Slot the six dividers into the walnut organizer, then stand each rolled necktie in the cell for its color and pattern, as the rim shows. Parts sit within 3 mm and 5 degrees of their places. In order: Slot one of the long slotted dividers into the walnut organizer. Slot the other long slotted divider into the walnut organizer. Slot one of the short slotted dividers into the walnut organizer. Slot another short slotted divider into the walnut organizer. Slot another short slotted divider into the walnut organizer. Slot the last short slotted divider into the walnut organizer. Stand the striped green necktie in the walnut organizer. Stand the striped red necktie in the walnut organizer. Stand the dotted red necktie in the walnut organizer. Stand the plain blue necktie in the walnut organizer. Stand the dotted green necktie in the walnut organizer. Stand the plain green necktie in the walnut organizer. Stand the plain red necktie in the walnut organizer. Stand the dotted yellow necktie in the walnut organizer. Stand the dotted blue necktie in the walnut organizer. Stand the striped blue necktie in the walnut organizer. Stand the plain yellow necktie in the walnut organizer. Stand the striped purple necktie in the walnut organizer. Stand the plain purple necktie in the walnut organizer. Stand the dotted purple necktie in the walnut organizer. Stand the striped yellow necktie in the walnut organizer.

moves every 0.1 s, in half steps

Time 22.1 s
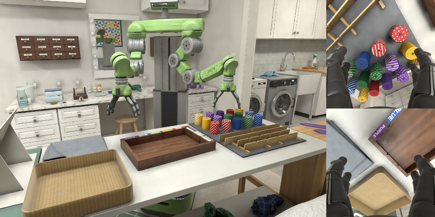C515 R442579515500600500596500471126t518426647i518574647m482574647r482426647e445531591 L590587574500600500404500529126t518574647i518426647m482426647r482574647e543550628

E552508
E586513
E611516
E618517
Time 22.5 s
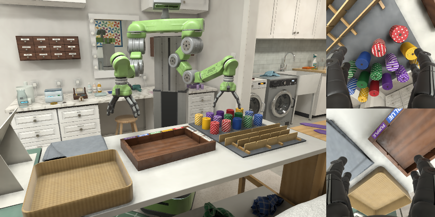C515 R442579515500600500596500471126t518426647i518574647m482574647r482426647e445531591 L590587573500600500404500529126t518574647i518426647m482426647r482574647e543550628

E607515
E578511
hold
hold
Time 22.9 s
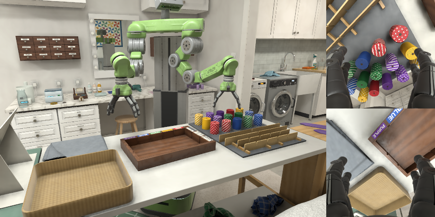C515 R442579515500600500596500471126t518426647i518574647m482574647r482426647e445531591 L590587573500600500404500529126t518574647i518426647m482426647r482574647e543550628

hold
hold
hold
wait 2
R476500516500506500500 L505502496500516500500t500494500i500506500m500506500r500494500
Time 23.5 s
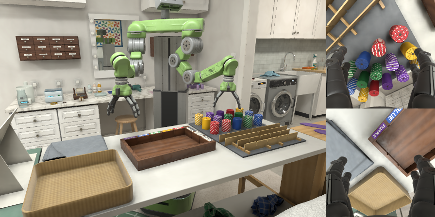C515 R442579515500600500596500471126t518426647i518574647m482574647r482426647e445531591 L590587573500600500405500530126t518574647i518426647m482426647r482574647e543550628

R451500533500514500500 L513504491500534500500t500489500i500511500m500511500r500489500e511506486
R427500551500522500500 L519502486500552500500t500489500i500512500m500512500r500488500e518506478
R414498561500526500500e481512523 L523498482500562500500t500491500i500511500m500511500r500489500e521500475
R407498569500528500500 L526498481498566499500t500493500i500511500m500511500r500489500
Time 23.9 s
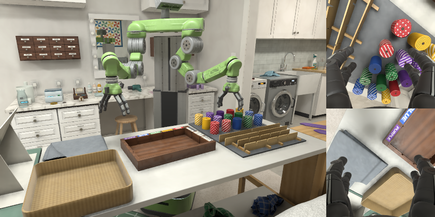C515 R426579525500600500590500455126t518426647i518574647m482574647r482426647e439535598 L595587569500600501424499565104t518560647i518441647m482441647r482559647e546550624

R408500574500528500500 L526502481498568499500t500495500i500511500m500511500r500489500
R411502576501530498500 L526504481498570499500t500495500i500511500m500511500r500489500e523504474
R414500576503530499500e479510525 L527504479498570499500t500494500i500511500m500511500r500489500e522502476
R416502580502528501500 L526508478500570500500t500492500i500511500m500511500r500489500e522502476
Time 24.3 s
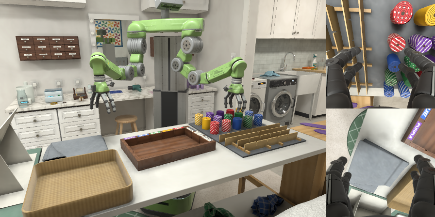C515 R408579541500600500578500437126t518426647i518574647m482574647r482426647e432540609 L601589565500600500465500594083t518553647i518454647m482454647r482546647e551550620

R417502582502528501500 L527508477500570500500t500491500i500512500m500512500r500488500
R421504587502530501500 L527510479498568499500t500491500i500512500m500512500r500488500
R424500589502530501500 L529510480498568499500t500491500i500512500m500512500r500488500
R428502592500528500500 L526512481498570499500t500492500i500512500m500512500r500488500
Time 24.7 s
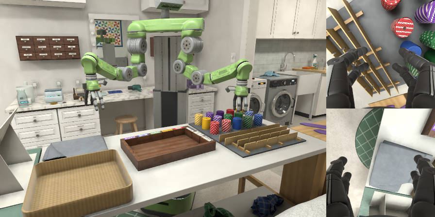C515 R391580559500600499563499422126t518426647i518574647m482574647r482426647e428542621 L606591560500600500515500599057t518541647i518468647m482468647r482532647e556549615

R429502593503528499500 L526512481498570499500t500490500i500513500m500513500r500487500
R435502596503530499500 L527512479498568499500t500488500i500513500m500513500r500487500
R438502598502530501500 L527512479498568499500t500488500i500506500m500506500r500494500
R441504600502528501500 L527512479500570500500t500487500i500505500m500505500r500495500
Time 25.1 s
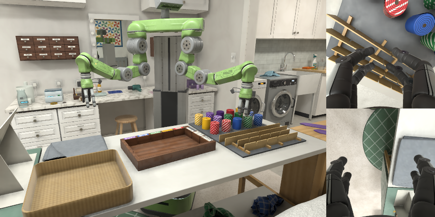C515 R377580579500600499545500411126t518426647i518574647m482574647r482426647e426544632 L612594555500600500562500579031t518527647i518480647m482480647r482520647e560548610

R446504603503528499500 L527514479501570498500t500490499i500502499m500502499r500498499
R451504604503528499500 L527512479499568497500t500492497i500514495m500514495r500486495
R452504605502528501500 L527512479498568499500t500498500i500501500m500501500r500499500
R456506607502530501500 L527512479498570499500t500496499i500505498m500505498r500495498
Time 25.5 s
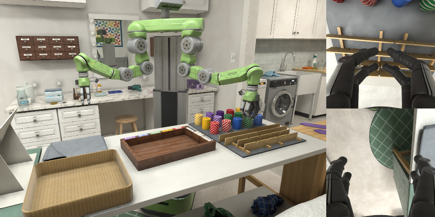C515 R368581598500600500528500404126t518426647i518574647m482574647r482426647e426545641 L617597551500600500590500544015t518519645i518488645m482488645r482512645e565546606

R462506609502530501500 L527512479498570499500t500487495i500515493m500515493r500485493
R465506611502528501500 L527512479498568499500t500499500i500496501m500496501r500504501
R468506610500528500500 L527512479498568499500t500503502i500492503m500492503r500508503
R472508612500528500500 L526512478498570499500
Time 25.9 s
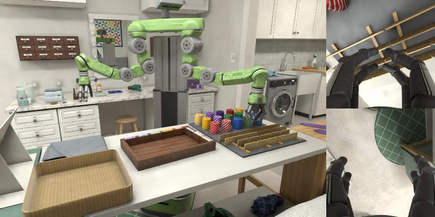C515 R360582624500600499504499400126t518426647i518574647m482574647r482426647e427547649 L624600545500600500599500488014t518516646i518486645m482486646r482514646e570544601

R476510613503528499500 L526512478500570500500
R480512613503528499500 L526510481500568500500
R483516612503528499500 L527510479498568499500
R485520609502528501500 L527512479498570499500e523480479
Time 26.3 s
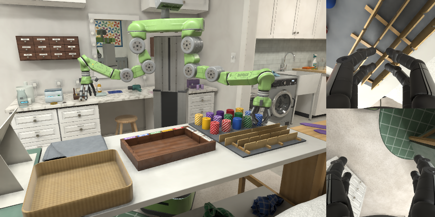C515 R356585647501600500484500401126t518426647i518574647m482574647r482426647e427548655 L630603540499600500581501441018t518517646i518483646m482483646r482517646e575541596

R489522600502526501500e503508521 L527514479498570499500e523492479
R494524572502518501500e503504514 L526516481498566499500
R498522541502510501500 L522520483498560499500
R498512518e502506501 L517520487498544499500e513508487
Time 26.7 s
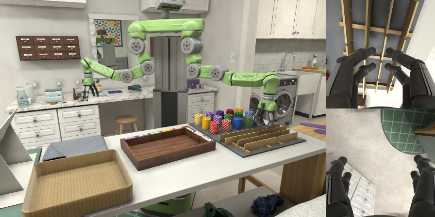C515 R355590660500600500472500404126t518426647i518574647m482574647r482426647e428550658 L635607536499600500546500411018t518517646i518483646m482483646r482517646e580539591

L510520492498526499500
L504514498499512497500
hold
R499502502
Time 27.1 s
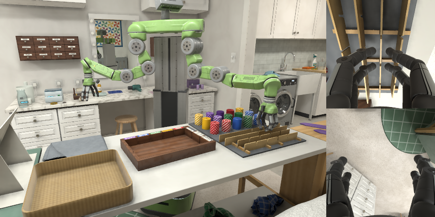C515 R355590660500600500472500404126t518426647i518574647m482574647r482426647e428550658 L636610535500600500538500408018t518517646i518483646m482483646r482517646e581541590

hold
hold
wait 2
R500500504 L500498504
hold
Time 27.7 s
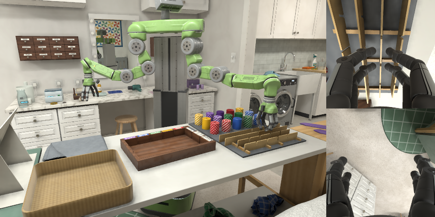C515 R355590660500600500473500404126t518426647i518574647m482574647r482426647e428551658 L636610536501600500539500408018t518517646i518483646m482483646r482517646e581541590

hold
R499500502
hold
L500506500
L500522500501500503500
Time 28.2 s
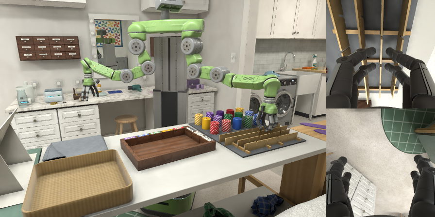C515 R354590660500600500472500404126t518426647i518574647m482574647r482426647e428551658 L636611536500600500539500408018t518517646i518483646m482483646r482517646e581541590

L498536499
L500542500
L500538500
L499528502
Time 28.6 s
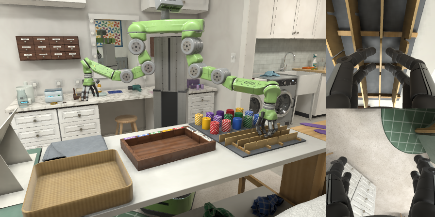C515 R355590660500600500472500404126t518426647i518574647m482574647r482426647e428551658 L636619535499600501539501408018t518517646i518483646m482483646r482517646e583544589

L499514502
L498506503
hold
hold
hold
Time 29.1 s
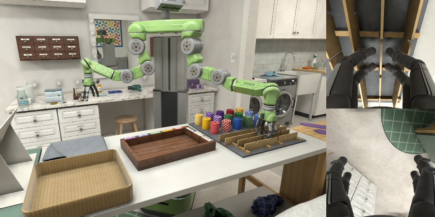C515 R354590660500600500472500404126t518426647i518574647m482574647r482426647e428551658 L636621535499600500539501408018t518517646i518483646m482483646r482517646e582545589

Lt500496500i500504500m500504500r500496500
hold
Lt500495500i500504500m500504500r500496500
Lt500496500i500504500m500504500r500496500
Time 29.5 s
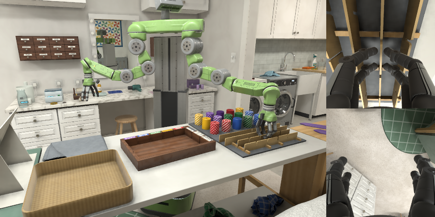C515 R354590660500600500472500404126t518426647i518574647m482574647r482426647e428551658 L636621535499600500539501408010t518512646i518487646m482487646r482513646e582545589

Lt500496500i500504500m500504500r500496500
Lt500496500i500504500m500504500r500496500
Lt500496500i500505500m500505500r500495500
Lt500496500i500505500m500505500r500495500
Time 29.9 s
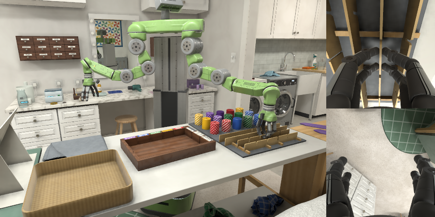C515 R354590660500600500472500404126t518426647i518574647m482574647r482426647e428551658 L636621535499600500539500408002t518508647i518491647m482491647r482509647e582545589

Lt500501500i500499500m500501500r500498500
Lt500493497i500509496m500509496r500491496
Lt500487493i500519490m500519490r500482490
Lt500482490i500526485m500526485r500475485
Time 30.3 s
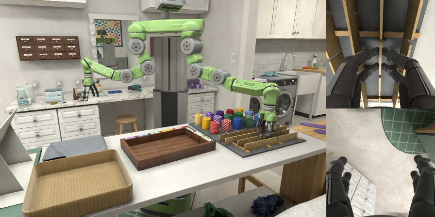C515 R354590660500600500472500404126t518426647i518574647m482574647r482426647e428551658 L636621535499600500539501408000t518507646i518492646m482492646r482507646e582545589

L501482503
L501456503i500524486m500524486
L494428501r500477487
L487404499
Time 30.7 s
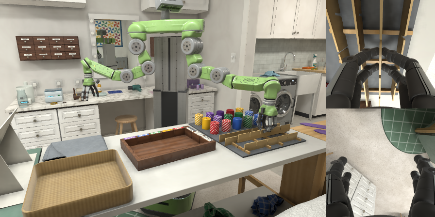C515 R355590660500600500472500404126t518426647i518574647m482574647r482426647e428551658 L635611535500600500539500408000t518507646i518492646m482493646r482507646e582542590

L463406495
L428430490500498500500
L398462485
L387484480
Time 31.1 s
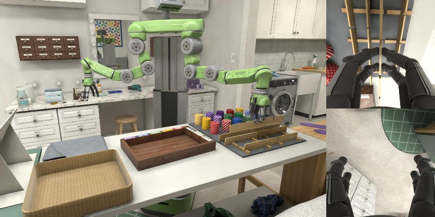C515 R355590660500600500472500404126t518426647i518574647m482574647r482426647e428551658 L623598533500600499540499408000t518507646i518493646m482493646r482507646e573540592

L384496481
L384498481501498503500
L384500481
L386500482501498503500
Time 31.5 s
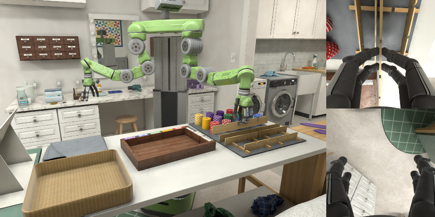C515 R354590660500600500472500404126t518426647i518574647m482574647r482426647e428551658 L595598528500600500541500409000t518507646i518493646m482493646r482507646e561543596

L386500482
L387498480
L386500482500498504500
L389498481
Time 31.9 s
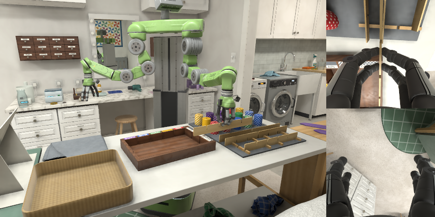C515 R354590660500600500472500404126t518426647i518574647m482574647r482426647e428551658 L571598524499600500542500409000t518507646i518493646m482493646r482507646e552545597

L388498483500498504500
L389498481e469498497
L389500481497500505500
L389498481497500505500
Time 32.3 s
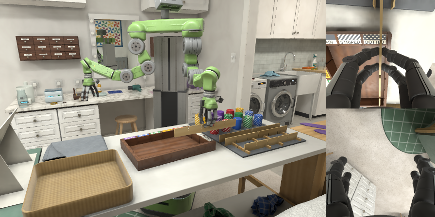C515 R354590660500600500473500404126t518426647i518574647m482574647r482426647e428550658 L550598520498600499542500409000t518507646i518493646m482493646r482507646e545546596

L388500483498498506500
L389498481498498506500
L389498481497498508500
L389498481497498508500
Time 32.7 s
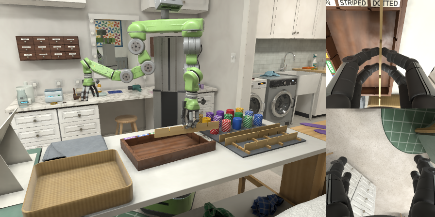C515 R354590660500600500472500404126t518426647i518574647m482574647r482426647e428550658 L523598515493600498544501410000t518507646i518493646m482493646r482507646e538547592

L393500482497498508500
L398504482497500508500
L416508487496500507500
L446512492497500505500
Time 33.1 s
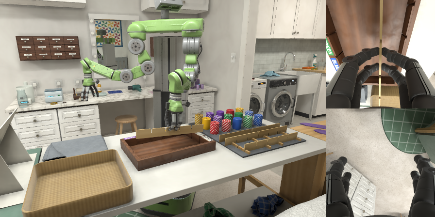C515 R354590660500600500473500404126t518426647i518574647m482574647r482426647e428550658 L502599511490599496544501410000t518507646i518493646m482493646r482507646e531548587

L474512496
hold
hold
L504498500499500502500
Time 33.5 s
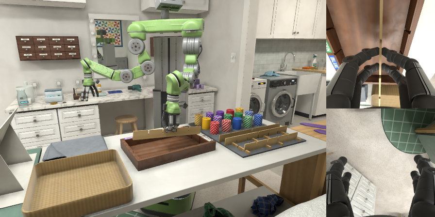C515 R354590660500600500472500404126t518426647i518574647m482574647r482426647e428550658 L500601511489599496544501410000t518507646i518493646m482493646r482507646e530549587

hold
hold
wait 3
L504498500
hold
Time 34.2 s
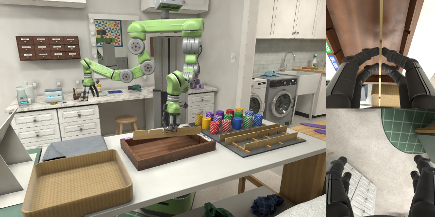C515 R354590660500600500472500404126t518426647i518574647m482574647r482426647e428550658 L501601511488599496544501410000t518507646i518493646m482493646r482507646e530549587

hold
hold
L501512503
L500526504
L501530506
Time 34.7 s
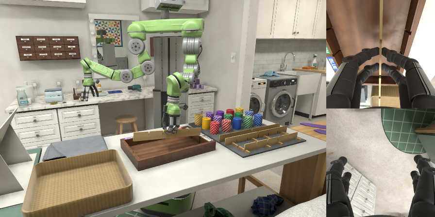C515 R354590660500600500472500404126t518426647i518574647m482574647r482426647e428550658 L500604511488599496544502410000t518507646i518493646m482493646r482507646e530550587

L502526504
L503526502502500497500
L502524501504500493500
L500520500503500492500
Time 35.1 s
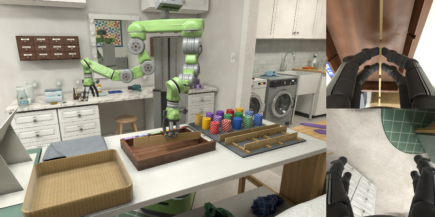C515 R354590660500600500472500404126t518426647i518574647m482574647r482426647e428550658 L501609511491600498544502410000t518507646i518493646m482493646r482507646e529551586

L500518500503500492500
L499518502504500490500
L499518502504500490500
L500522500503500495500
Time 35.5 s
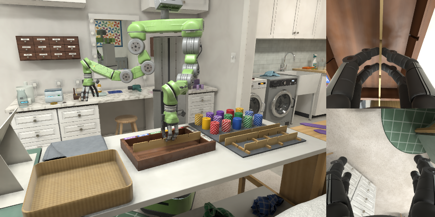C515 R354590660500600500472500404126t518426647i518574647m482574647r482426647e428550658 L500613511498600500544501410000t518507646i518493646m482493646r482507646e527551584

L500526500502500497500
L502532501
L502530501
L502522501
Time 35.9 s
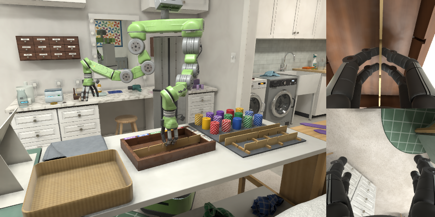C515 R354590660500600500472500404126t518426647i518574647m482574647r482426647e428550658 L500620511499600502544502410000t518506646i518493646m482493646r482507646e526552582

L502514501
L502506501
L502500501
hold
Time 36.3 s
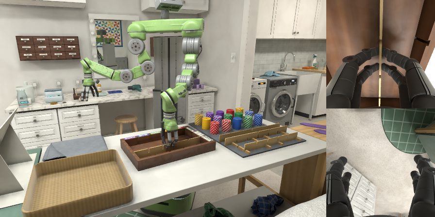C515 R354590660500600500472500404126t518426647i518574647m482574647r482426647e428550658 L500622511499600501544502410000t518506646i518493646m482493646r482507646e526553582

hold
R502498501 Lt500492496i500513494m500513494r500488494
Lt500501500i500501500m500501500r500499500
Li500499500m500499500r500501500
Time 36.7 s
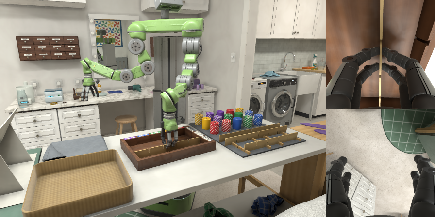C515 R354590660500600500473500404126t518426647i518574647m482574647r482426647e428550658 L500622511499600501544502410001t518508646i518492646m482492646r482508646e526553582

Lt500501500i500498500m500498500r500501500
Lt500501500i500498500m500498500r500501500
Lt500502500i500498500m500498500r500502500
Lt500507500i500494500m500493500r500507500
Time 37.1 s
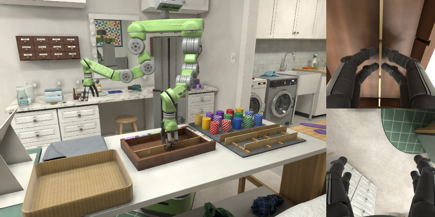C515 R354590660500600500472500404126t518426647i518574647m482574647r482426647e428550658 L500622511499600501544502410005t518510646i518489646m482489646r482510646e526553582

Li500494500m500494500r500507500
Lt500505500m500495500
hold
L502486501
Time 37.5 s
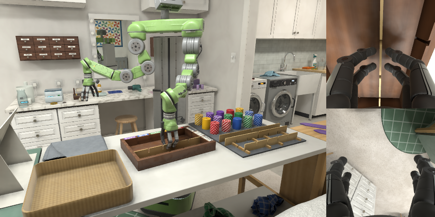C515 R354590660500600500472500404126t518426647i518574647m482574647r482426647e428550658 L500622511499600501544502410017t518516646i518484646m482484646r482516646e526553582

Re500502500 L502462501e500480500
L513438501
L530422505
L557428508
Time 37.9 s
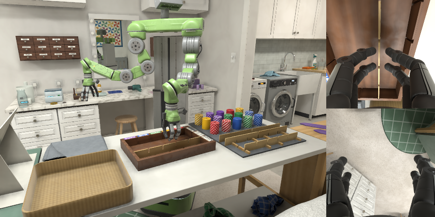C515 R354590660500600500473500404126t518426647i518574647m482574647r482426647e428550658 L504608511499600501544501410017t518516646i518483646m482483646r482517646e528549584

L583448510
L602472510
L610486510501502498500
L611496511
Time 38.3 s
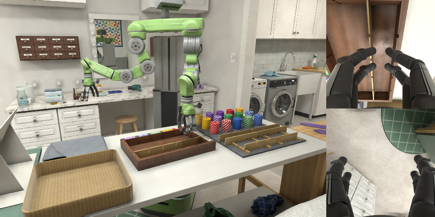C515 R354590661500600500472500404126t518426647i518574647m482574647r482426647e428550658 L521603513499600501543501410017t518516646i518483646m482483646r482517646e536547588

L611500511
L611500511500502500500
L608500512
L608500512
